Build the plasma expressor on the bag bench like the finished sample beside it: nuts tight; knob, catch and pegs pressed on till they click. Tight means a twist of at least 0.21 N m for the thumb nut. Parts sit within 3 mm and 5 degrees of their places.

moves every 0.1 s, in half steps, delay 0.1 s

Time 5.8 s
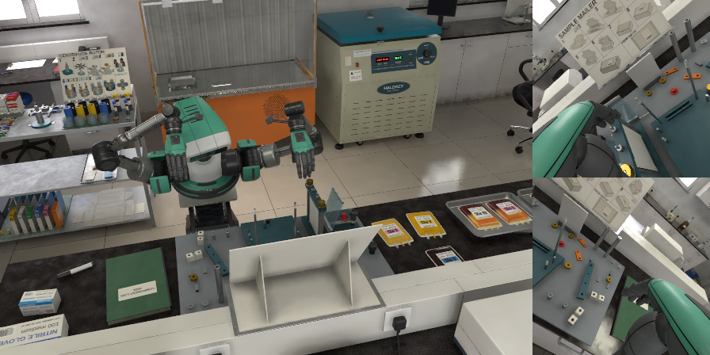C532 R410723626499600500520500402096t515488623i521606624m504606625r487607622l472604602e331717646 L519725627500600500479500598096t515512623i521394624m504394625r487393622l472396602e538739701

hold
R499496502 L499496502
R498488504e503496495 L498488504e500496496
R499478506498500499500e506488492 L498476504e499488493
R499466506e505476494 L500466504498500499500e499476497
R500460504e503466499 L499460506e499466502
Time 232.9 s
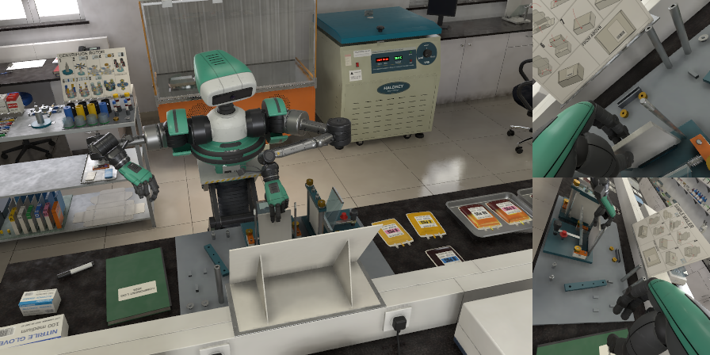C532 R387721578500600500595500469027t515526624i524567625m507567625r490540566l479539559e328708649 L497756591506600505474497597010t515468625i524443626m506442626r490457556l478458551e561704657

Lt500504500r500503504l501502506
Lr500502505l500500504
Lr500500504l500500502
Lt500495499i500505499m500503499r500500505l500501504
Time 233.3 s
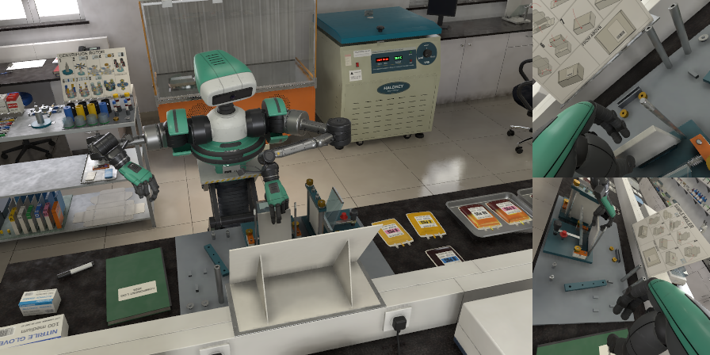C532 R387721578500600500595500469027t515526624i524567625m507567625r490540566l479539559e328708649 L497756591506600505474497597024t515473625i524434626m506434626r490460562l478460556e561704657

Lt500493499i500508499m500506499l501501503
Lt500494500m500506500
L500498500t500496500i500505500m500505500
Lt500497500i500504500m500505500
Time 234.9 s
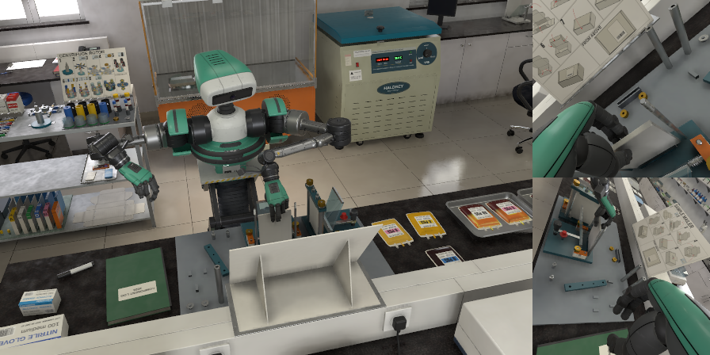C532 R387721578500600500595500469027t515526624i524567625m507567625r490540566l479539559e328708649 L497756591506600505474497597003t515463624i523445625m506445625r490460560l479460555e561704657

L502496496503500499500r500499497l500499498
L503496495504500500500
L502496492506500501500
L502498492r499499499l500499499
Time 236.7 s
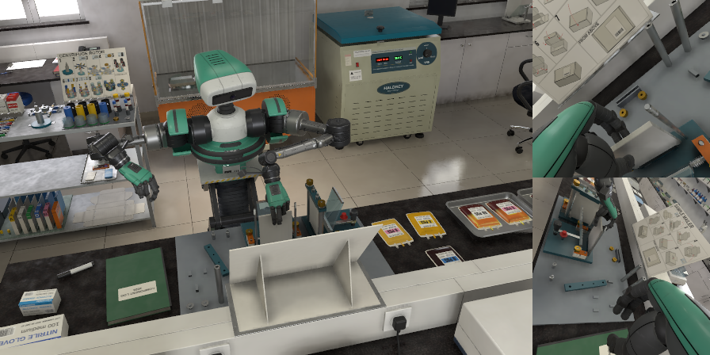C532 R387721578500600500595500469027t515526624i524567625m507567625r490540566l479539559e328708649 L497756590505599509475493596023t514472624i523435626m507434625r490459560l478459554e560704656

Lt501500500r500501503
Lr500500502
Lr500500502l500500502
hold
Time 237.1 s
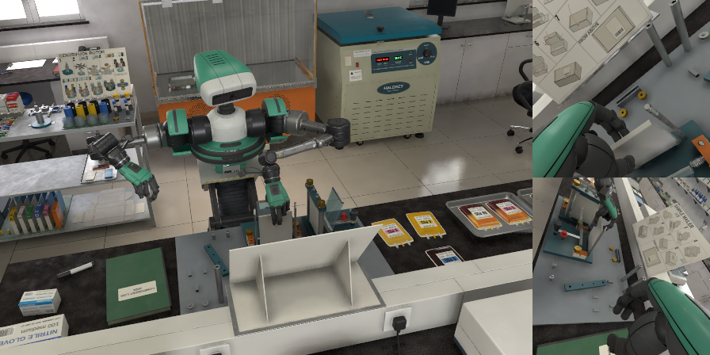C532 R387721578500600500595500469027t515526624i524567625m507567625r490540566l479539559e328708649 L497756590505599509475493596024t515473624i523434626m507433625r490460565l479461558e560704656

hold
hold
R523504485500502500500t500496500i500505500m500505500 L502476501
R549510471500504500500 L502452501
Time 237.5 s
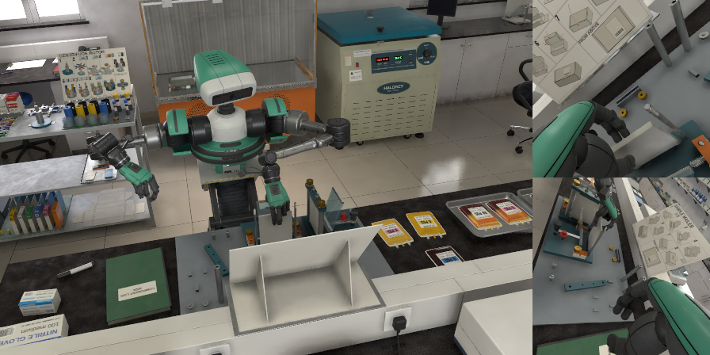C532 R387721578500600500595500469027t515526624i524567625m507567625r490540566l479539559e328708649 L497756590505599509474493596024t515473624i523434626m507433625r490460566l478461559e560704656

R578518455500508500500e530506441 L504436502498502499500
R594522445500514500500m500501500e539506434 L512438506500508500500
R607524436500518500500 L535434516499520502500
R616526432500520500500 L559432529499534502500
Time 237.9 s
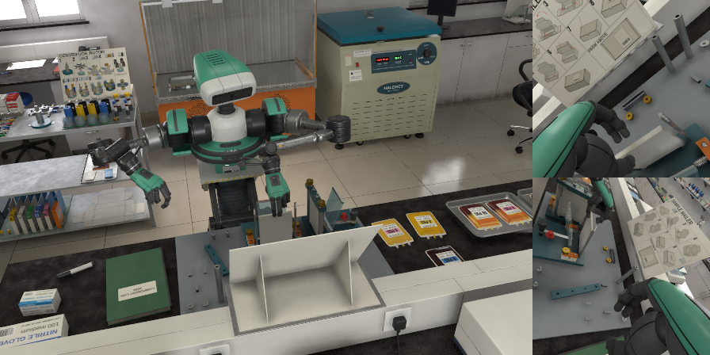C532 R400724570500600501593501464035t515522624i524572625m507572625r490540566l479539559e333709638 L498745590505600508477493597024t515473624i523434626m507433625r490460566l478461559e561701657

R622524430498522499500 L589436542496552503500e563500618
R622524430498524499500 L610446553495566504500
R622526430498526499500 L621454558495572504500
R620528429498526499500 L623458559497574505500
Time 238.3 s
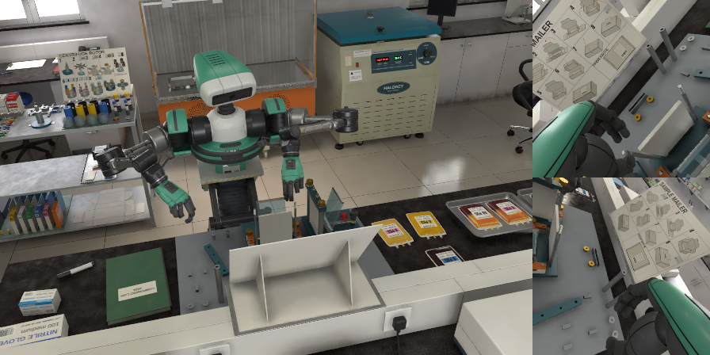C532 R423729556500600501587501451035t515522624i524572625m507572625r490540566l479539559e347711622 L513733597505600505509495599024t515473624i523434626m507433625r490460566l478461559e572701678

R618532429496526498500 L622460556499572506500
R617534428496526498500e605494449 L621464554499568506500
R615538431498524499500e610492458 L607468549499558506500
R608540435497522501500 L593472542500544504500
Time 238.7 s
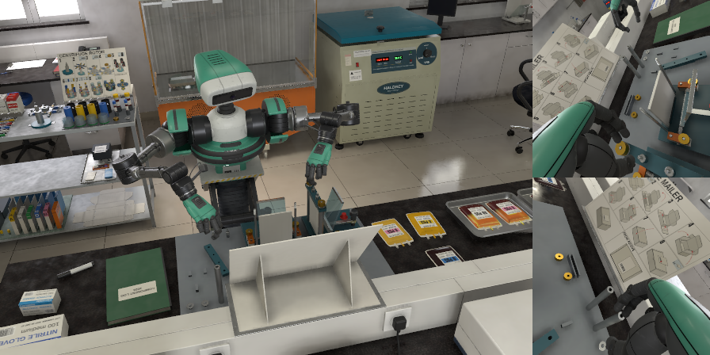C532 R447735542500600501577501437035t515522624i524572625m507572625r490540566l479539559e367711610 L537725609502600501555498584024t515473624i523434626m507433625r490460566l478461559e576705701

R589550447497518501500 L569480532501530503500
R563552461496514498500 L549486523502518501500
R533552476 L525492513
R513542489498504499500 L507496504503502499500
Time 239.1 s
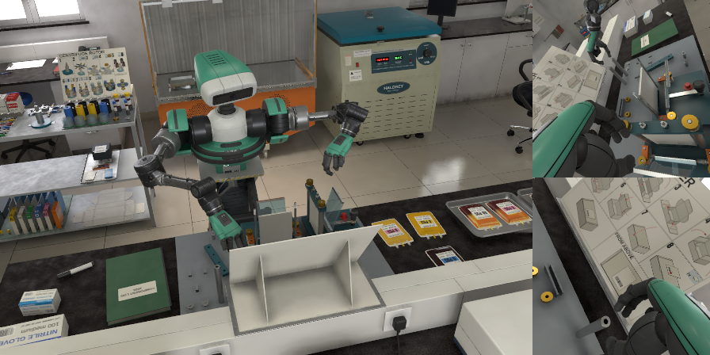C532 R465745532500600501569501428035t515522624i524572625m507572625r490540566l479539559e387712605 L552721615500600499573501568024t515473624i523434626m507433625r490460566l478461559e576706705

R504526497
hold
R500500500
hold
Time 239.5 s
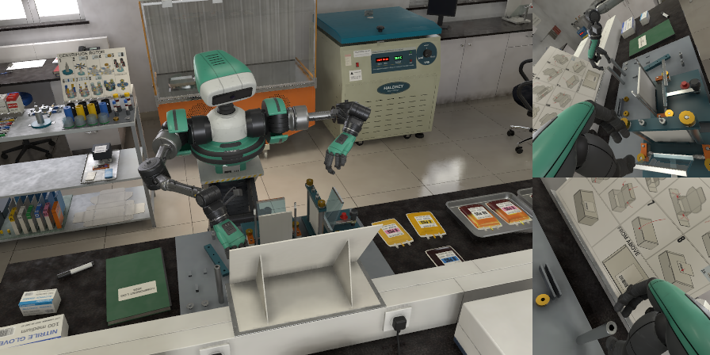C532 R467750530500600500568500427035t515522624i524572625m507572625r490540566l479539559e389714605 L552720616500600500574500568024t515473624i523434626m507433625r490460566l478461559e576706705

L499500502
R498506499
R498520499498502499500
R499530502
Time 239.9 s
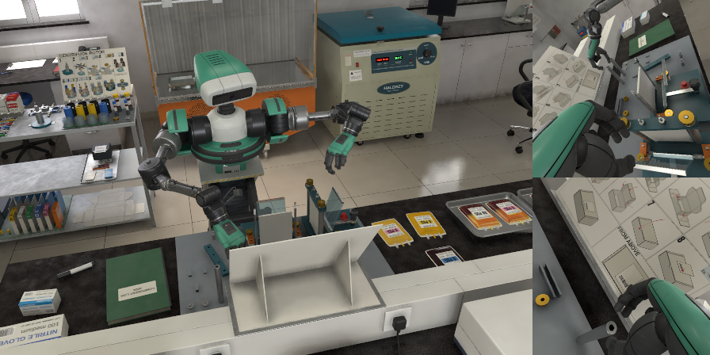C532 R467751530500600500568500427035t515522624i524572625m507572625r490540566l479539559e389714605 L553720616500600500574500568024t515473624i523434626m507433625r490460566l478461559e576706705

R499532502
R499526502
R500524500
R500518500t500504500i500496500m500495500
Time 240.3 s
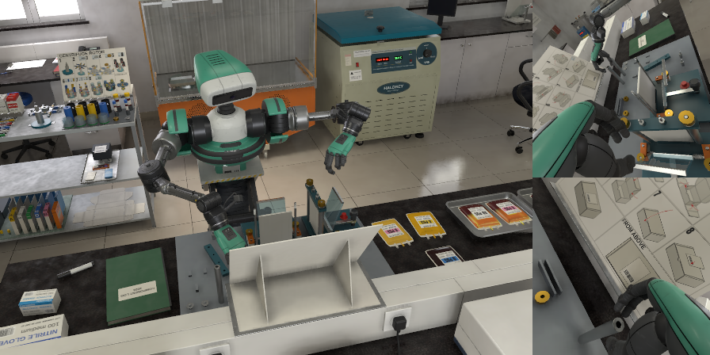C532 R466756530501600499567499426035t515522624i524572625m507572625r490540566l479539559e388717605 L553720616500600500574500568024t515473624i523434626m507433625r490460566l478461559e576706705

R500508500
Rt500504500m500495500
Rt500503500i500496500m500495500
Rt500503500m500495500
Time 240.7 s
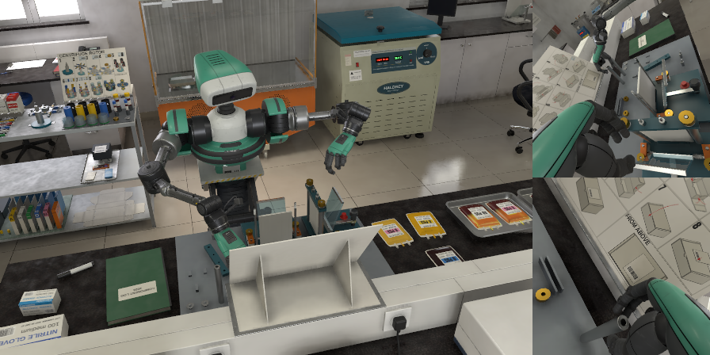C532 R466759530501600499567499426028t515526624i524569625m507567625r490540566l479539559e388718605 L553720616500600500574500568024t515473624i523434626m507433625r490460566l478461559e576706705

Rt500503500i500497500m500495500
R500500500t500503500i500496500m500495500
Rt500503500m500495500
Rt500504500i500496500m500495500
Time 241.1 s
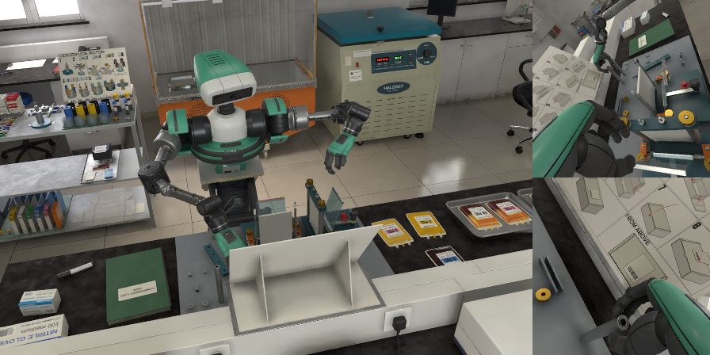C532 R466759530501600499567499426019t515529624i524565625m507561625r490540566l479539559e388718605 L553720616500600500574500568024t515473624i523434626m507433625r490460566l478461559e576706705

Ri500496500m500495500
Rt500498500m500501500
Rt499500500i499500500m500499499
Rt501510498i499498499m499495498r500500499l500500499
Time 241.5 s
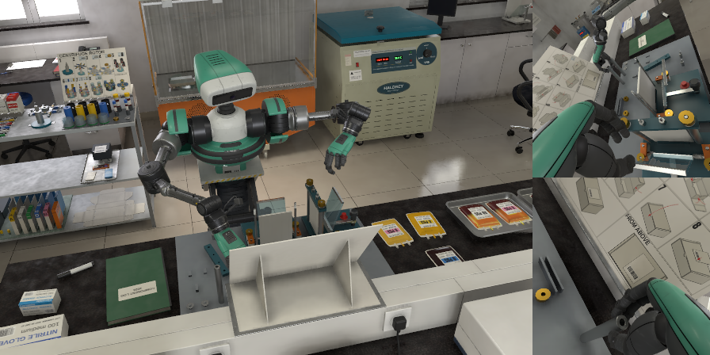C532 R466759530501600499567499426014t515530624i524561625m507557626r490540566l479539559e388718605 L553720616500600500574500568024t515473624i523434626m507433625r490460566l478461559e576706705

Rt501517496i499494498m499492497r500500497l501500497
R500490500t501513496i499495498
R500474500t501513496i499493498m500493497r500500497
R502450501t501513495i498492497m500492496r500500497l500500498
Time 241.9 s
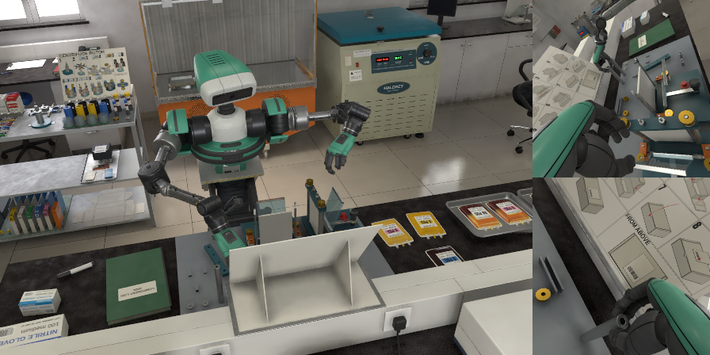C532 R466759530501600500567499426011t515533624i524561625m506557625r491540564l479539557e388718605 L553720616500600500574500568024t515473624i523434626m507433625r490460566l478461559e576706705

R501430503l500500498e501464498
R506416514498500499500t501515495r500500497l500500498e496460498
R516410538495500497500t501517494i499491497m499491496r500500497l500501498e484462501
R531412566492500494500t501520493l500501498e474472502
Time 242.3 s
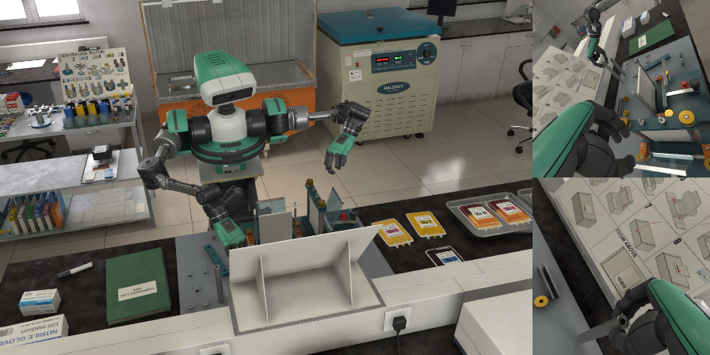C532 R467747531501600499567499426011t515532624i523560625m506556625r491540561l479540555e388712605 L553720616500600500574500568024t515473624i523434626m507433625r490460566l478461559e576706705

R541416587491500491500t501521493i498490497m499490495r499501497l500501498e468474506
R548424599489500490500m500490495l500501498
R549426605489500490500i498489496
R552434608489500490500
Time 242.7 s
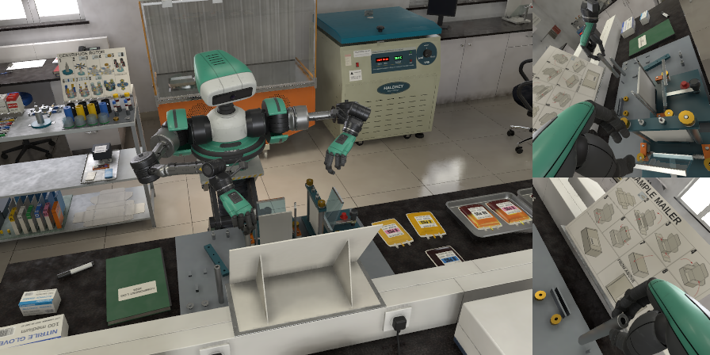C532 R475730546506599492567490426010t515533624i523560625m505556625r490541557l478541552e382707605 L552720616500600500574500568024t515473624i523434626m507433625r490460566l478461559e576706705

R552434608489500487500r500502499l500501499
R553438611489498487500e506472501
R553436611489498487500
R553440611488500489500
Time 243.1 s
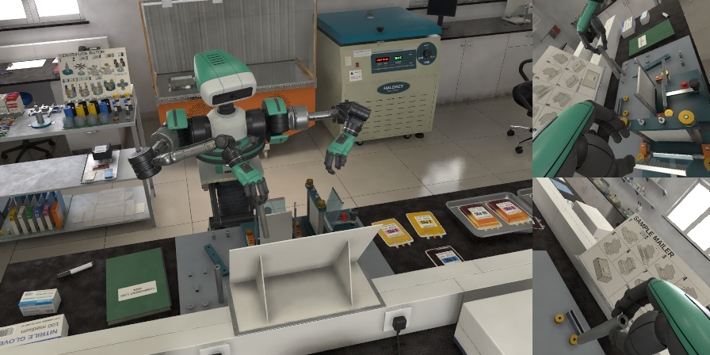C532 R485717567515598484566478428010t515533624i524560625m506556625r490542556l478542551e382703606 L553720616500600501574500568024t515473624i523434626m507433625r490460566l478461559e576706705

R555440612487500486500
R554446609489500487500
R551454605489500490500
R543474590490500493500e545468505
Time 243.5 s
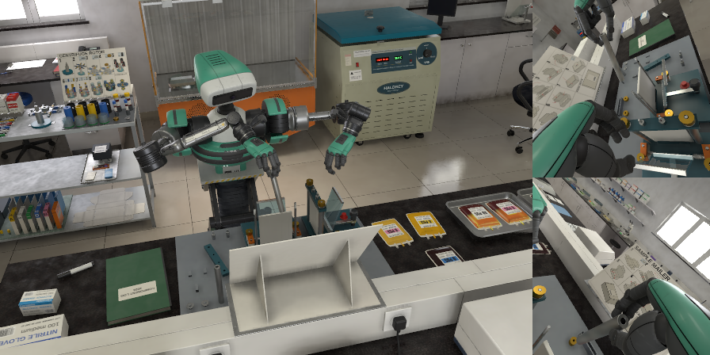C532 R496706589523594475563466430010t515533624i524560625m506556625r490542556l478542551e389696606 L553720616500600500574500568024t515473624i523434626m507433625r490460566l478461559e576706705

R536494573492498494500
R524512549494498495500
R511526526497500496500
R501524507
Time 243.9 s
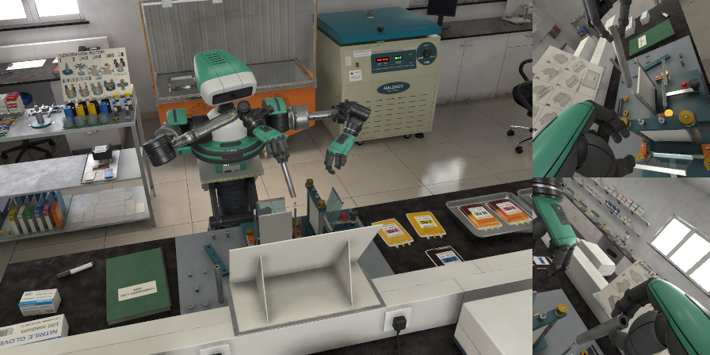C532 R504703604527591470562460433010t515533624i524560625m506556625r490542556l478542551e398692607 L553720616500600500574500568024t515473624i523434626m507433625r490460566l478461559e576705705

R499514502
hold
hold
hold
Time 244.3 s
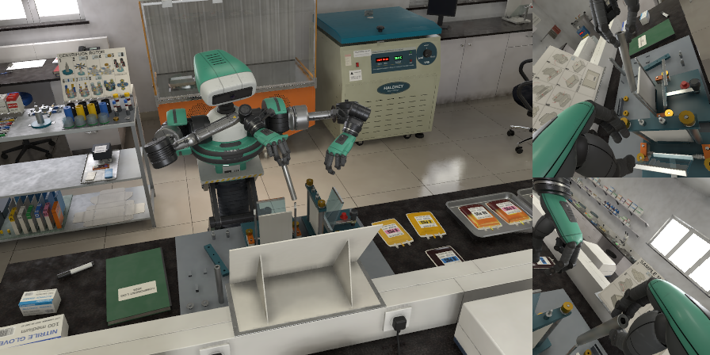C532 R505707605528591470561459433010t515533624i524560625m506556625r490542556l478542551e398693606 L552720616500600501574500568024t515473624i523434626m507433625r490460566l478461559e576706705

R496502498495500497500
R494506499490500497500
R496510500
R497510501496500498500
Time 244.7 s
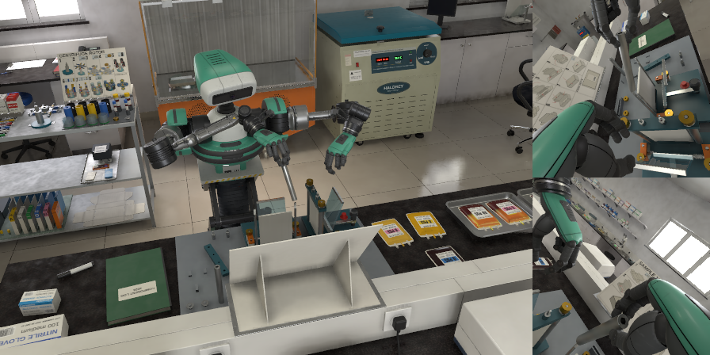C532 R504707605529590467561456434010t515533624i524560625m506556625r490542556l478542551e397694606 L553720616500600500574500568024t515473624i523434626m507433625r490460566l478461559e576706705

R500510500
R501508498502500501500
R512498486511500510500
R525488473519500519500
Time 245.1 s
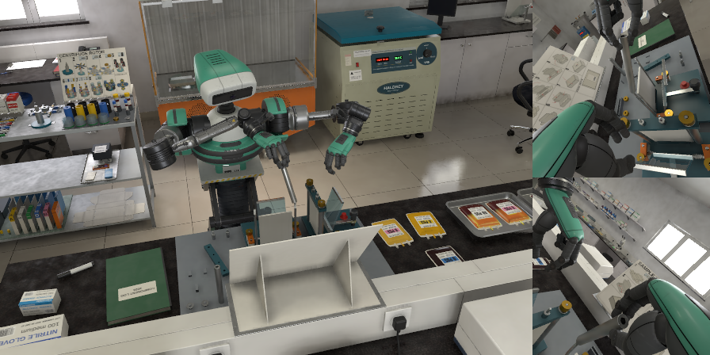C532 R504710605529589466561455434010t515533624i524560625m506556625r490542556l478542551e397695606 L553720616500600500574500568024t515473624i523434626m507433625r490460566l478461559e576706705

R537484463526500525500
R542488459529500526500
R541494456531500527500
R537500459529500526500
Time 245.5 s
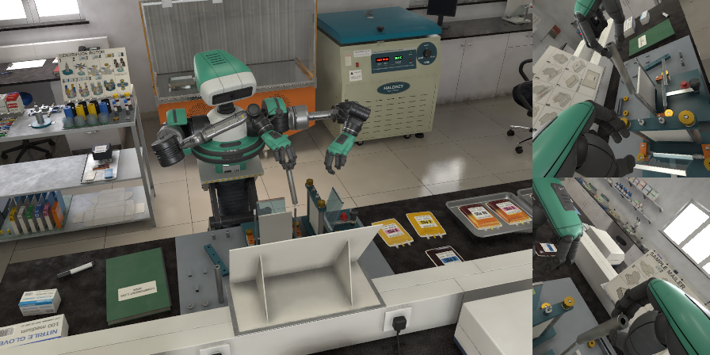C532 R510708598515597481566476429010t515533624i524560625m506556625r490542556l478542551e406692607 L553720616500600500574500568024t515473624i523434626m507433625r490460566l478461559e576706705

R524502472518500518500
hold
Rt500520493r500501500
hold
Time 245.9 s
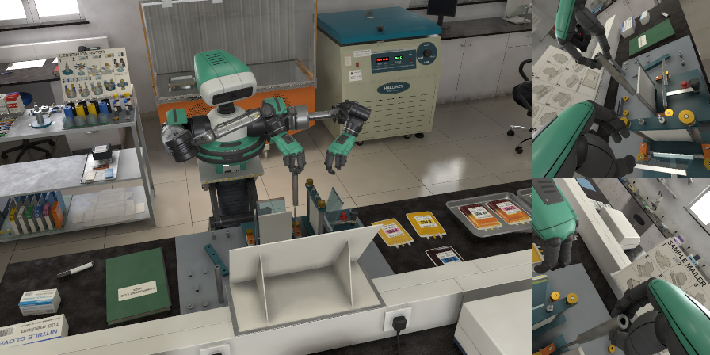C532 R515708593501600495568495427010t515533624i524560625m506556625r490542556l478542551e417690610 L553720616500600500574500568024t515473624i523434626m507433625r490460566l478461559e576706705

hold
hold
hold
R502500501
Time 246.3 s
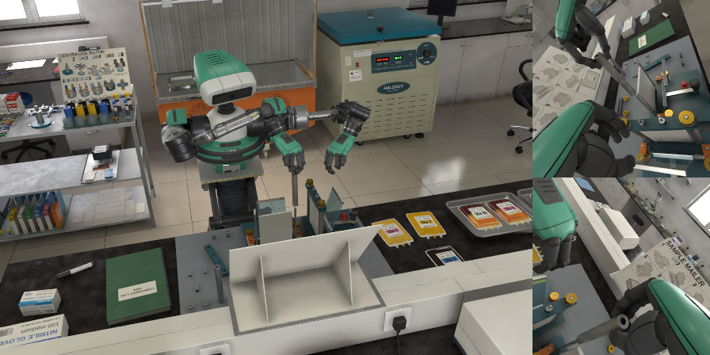C532 R514708593502600494568494427010t515533624i524560625m506556625r490543556l478542551e416690610 L552720616500600500574500568024t515473624i523434626m507433625r490460566l478461559e576706705

hold
hold
hold
R500520500e495502497
R500544500
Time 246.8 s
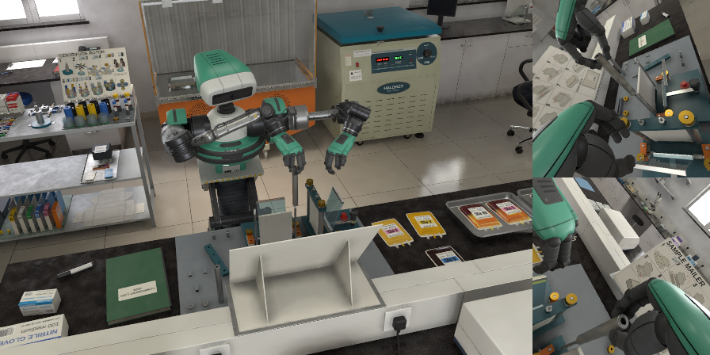C532 R515708593502600494568494427010t515533624i524560625m506556625r490543556l478542551e416690610 L553720616500600500574500568024t515473624i523434626m507433625r490460566l478461559e576706705

R498574499
R498594499
R500628500
R501628498e482558486
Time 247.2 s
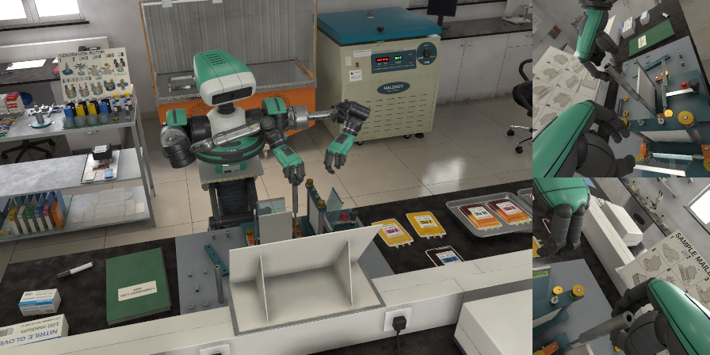C532 R514724593502600494568494427010t514533624i524560625m506556625r490543556l478542551e414695608 L552720616500600500574500568024t515473624i523434626m507433625r490460566l478461559e576706705

R500614500e487550491
R499598502501500498500e489544494
R499578502
R498558499
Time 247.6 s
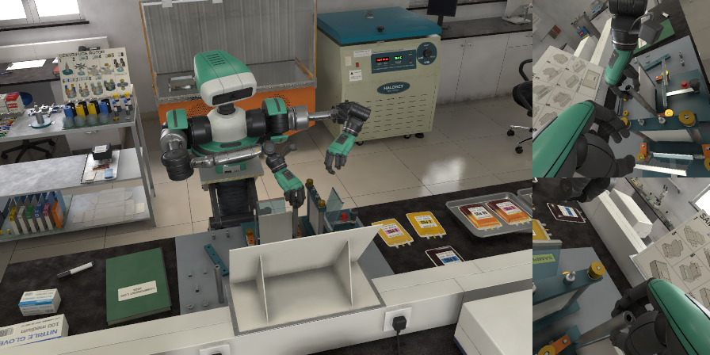C532 R515746593502600495568495427010t514533624i524560625m506555625r490543556l478542551e412706606 L553720616500600500574500568024t515473624i523434626m507433625r490460566l478461559e576706705

R500544500
R500532500t502515495i498492497m500492496
R499516502t501505499i499497499m500497499
Rt500499500i500501500m500501500
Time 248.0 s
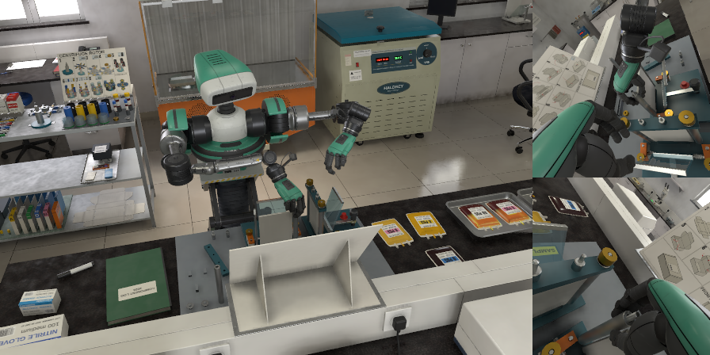C532 R515754593502600495568495427010t514533624i524560625m507556625r490543556l478542551e411711606 L553720616500600500574500568024t515473624i523434626m507433625r490460566l478461559e576706705

R500498500i500501500m500502500
Rt499499500i500502500m500502500
Rt500498500i500502500m500502500
Rt500495500i500506500m500507500r500499501l500499501
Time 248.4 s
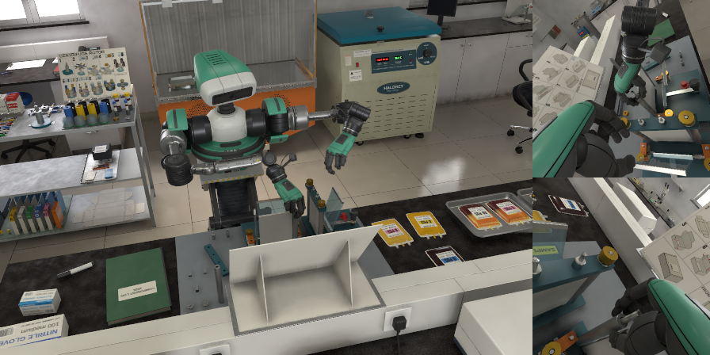C532 R515755593503600495568495427015t514531624i524562625m506558625r490543556l478542551e411712606 L553720616500600500574500568024t515473624i523434626m507433625r490460566l478461559e576706705

Rt501494500m500510500r500500503
Rt501496500r500499504l500499504
Ri499502500r500499503l501498506
Rt501500500r500498506
